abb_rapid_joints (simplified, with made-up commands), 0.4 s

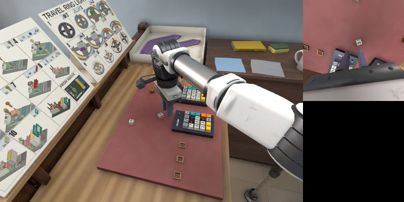R joints -59 110 88 108 70 87 -88, 704 26 935, -1 1 -100, 63 -78 -1, 24. Torso joints 568. Camera 606 467 1387, 25 -70 -67, -96 -29 -6
MoveAbsJ [-59.2,110.0,87.8,108.1,70.0,86.6,-87.6], v10, fine, tool0;
g_MoveTo 23.9;
Set_torso [567.6];

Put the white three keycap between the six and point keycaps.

MoveAbsJ [-55.4,109.9,90.9,103.6,71.0,84.8,-95.8], v80, fine, tool0;
